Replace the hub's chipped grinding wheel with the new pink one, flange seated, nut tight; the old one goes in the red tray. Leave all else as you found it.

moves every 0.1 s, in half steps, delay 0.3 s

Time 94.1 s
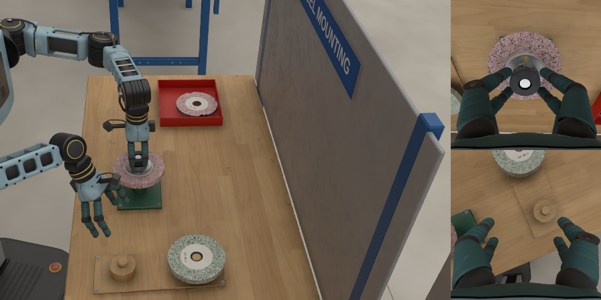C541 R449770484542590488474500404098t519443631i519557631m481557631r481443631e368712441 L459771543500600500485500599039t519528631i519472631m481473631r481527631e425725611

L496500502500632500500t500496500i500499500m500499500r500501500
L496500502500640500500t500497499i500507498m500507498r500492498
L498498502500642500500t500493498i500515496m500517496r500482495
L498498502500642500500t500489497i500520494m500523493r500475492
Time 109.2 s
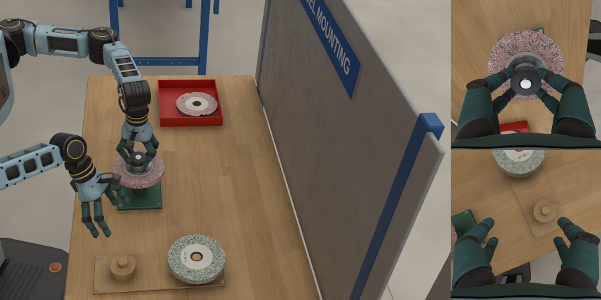C541 R449770484541590488474500404098t519443631i519557631m481557631r481443631e367712441 L459772543500600500401500513032t519523630i519476631m481478631r481523630e425722612

L496498502500606500500
L496498502500608500500
L496498502500576500500
L496498502500540500500
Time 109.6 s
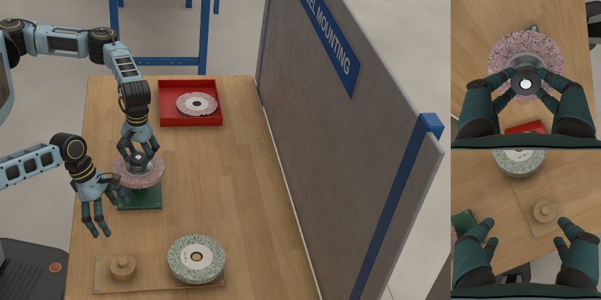C541 R449770484541590488474500404098t519443631i519557631m481557631r481443631e367712441 L459772543500600500413500549031t519523630i519476631m481478630r481523630e425722612

hold
hold
hold
L496498502500500500500t499492498i500515496m500513496r500487497
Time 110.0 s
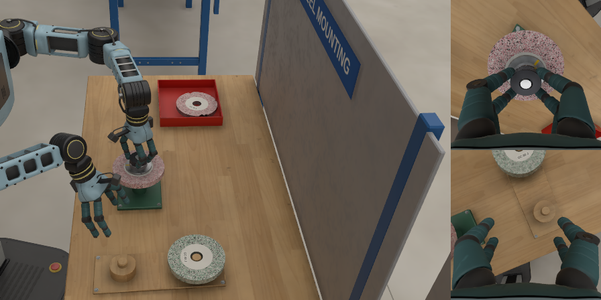C541 R449770484541590488474500404098t519443631i519557631m481557631r481443631e367712441 L459772543500600500434500575031t519523630i519476631m481478630r481522630e425722612

L496498502500498500500t500497499i500505499m500505499r500496499
L496498502500488500500t500501500i500499500m500499500r500501500
L496498502500470500500t500503500i500497500m500497500r500503500
L496498502500430500500t500505500i500495500m500495500r500505500
L496498502500394500500t499506500i500495500m500493500r500507500
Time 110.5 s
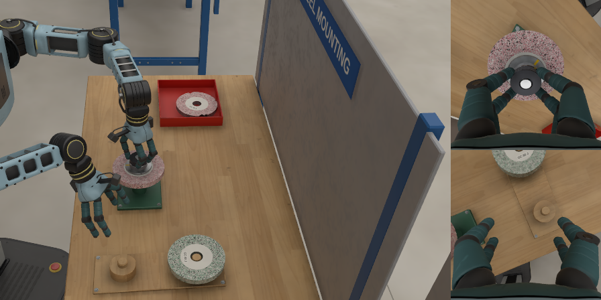C541 R449770484542590488473500404098t519443631i519557631m481557631r481443631e367712441 L459772543500600500432500573033t520524630i519474631m481477631r481523631e425722612

L496498502500370500500t499504501m500494500r500506500
L498498502500370500500i500499500m500496500r500503500
L498500502498408500500m500499500
hold
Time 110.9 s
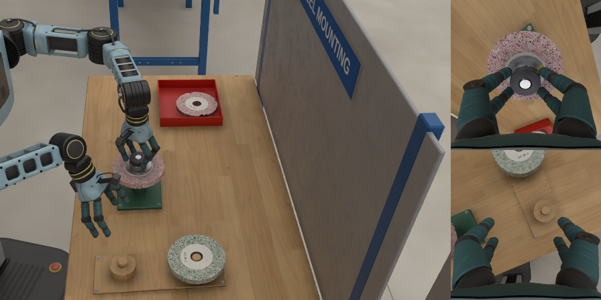C541 R448770484542590488473500404098t519443631i519557631m481557631r481443631e368712441 L459771543500600500403500526044t519530630i519470631m481470631r481529631e425722612

hold
L498498504500498500500
hold
Lt500495500i500505500m500505500r500496500
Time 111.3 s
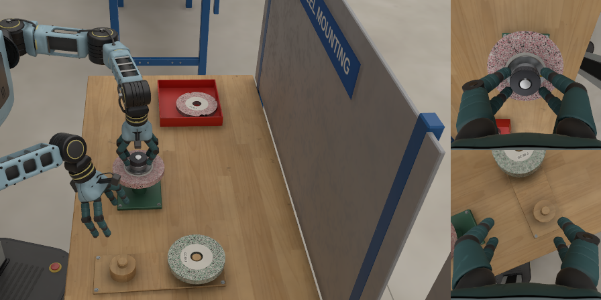C541 R449770484541590488473500404098t519443631i519557631m481557631r481443631e368712441 L459771543500600500401500486045t519530631i519469631m481469631r481530631e425722612

hold
L498498502500504498500t500495500i500505500r500496500
L498498502500514498500t500495500i500505500m500505500r500496500
L498500502500530500500t500500499i500499500r500496500
L498500502500558500500t500501500i500499500m500499500r500496500
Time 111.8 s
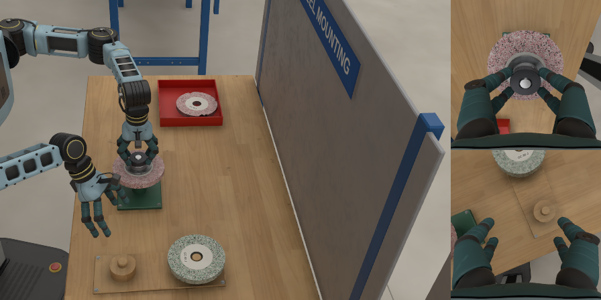C541 R449770484542590488473500404098t519443631i519557631m481557631r481443631e368712441 L459771543500600500401500486037t519526631i519473631m481473631r481527631e425722612

L498500502500582500500m500499500r500496500
L498498502500598500500i500501500m500501500r500500501
L498498502500598500500t500494499i500509498m500509498r500492498
L498500502500568500500t500489497i500517495m500517495r500485495
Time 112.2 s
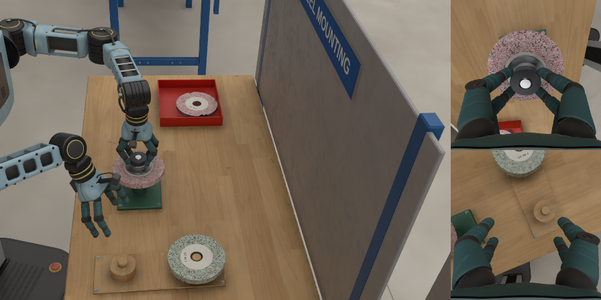C541 R449770484542590488474500404098t519443631i519557631m481557631r481443631e368712441 L459771543500600500401500517038t519526631i519472631m481474631r481524631e425722612

L498500502500534500500t500487496i500521494m500521493r500481493
Li500520494m500519494
L496498500
hold
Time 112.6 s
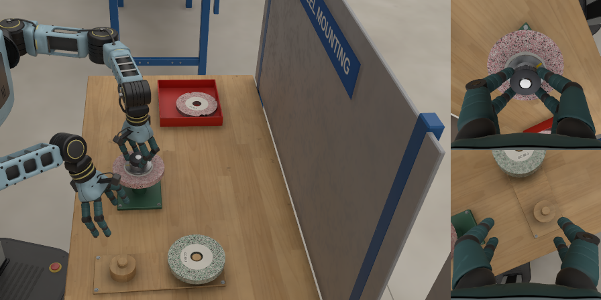C541 R449770484541590488474500404098t519443631i519557631m481557631r481443631e368712441 L459772544500600500419500558032t519523630i519475631m481477630r481522631e425722612

L496498500500506500500
L496498500500526500500
L496498500500544500500
L496498500500540500500
hold
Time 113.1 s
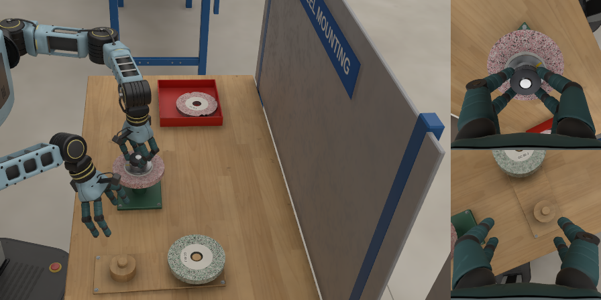C541 R449770484541590488474500404098t519443631i519557631m481557631r481443631e368712441 L459772544500600500420500560032t520523630i519475631m481478630r481522631e425722612

Lm500514495
hold
hold
Lt499495499i500511498m500507498r500491498
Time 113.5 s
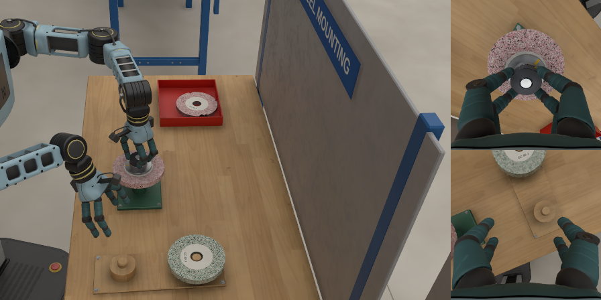C541 R449770484541590488474500404098t519443631i519557631m481557631r481443631e367712441 L460772543500600500432500573032t521523630i519475631m481480630r481521630e425722612

L494496500t500501500i500501500m500501500r500501500
L494494500t500502500i500498500m500498500r500502500
L494492500t500504500i500496500m500496500r500504500
L494476500t499510500i500490500m500487500r500511500
L494458506t498516501i500485500m500480500r500519500
L498440530496494492500t498512501i500490500m500482500
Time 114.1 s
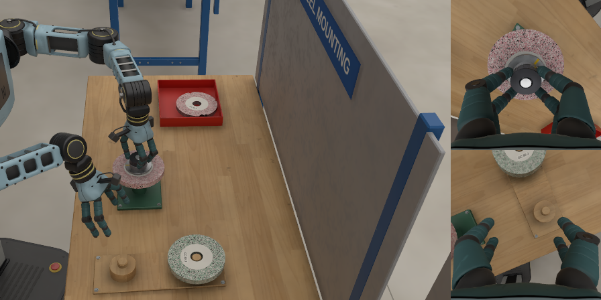C541 R449770484541590488473500404098t519443631i519557631m481557631r481443631e367712441 L459771543500600500433500574037t521525630i519472631m481477631r481524631e425722612

L500430562492486484500m500491500r500509500
L502440596488476476500m500498500r500502500
L502456620484470472500m500501500
L502470630482466468500t499500500
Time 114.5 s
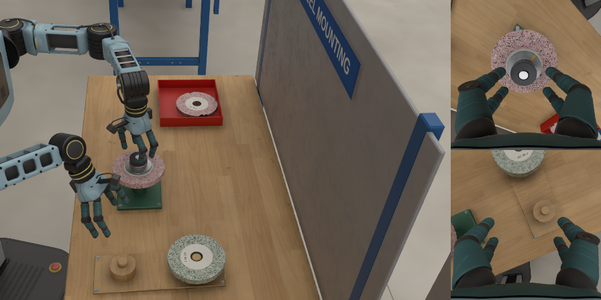C541 R448770484542590489473500404098t519443631i519557631m481557631r481443631e367712441 L459762547505600498431505572063t519539631i519460631m481459631r481541631e425718618

L500474632482466468500
L500476624484468470500
L500478610486470472500
L500484582490478480500
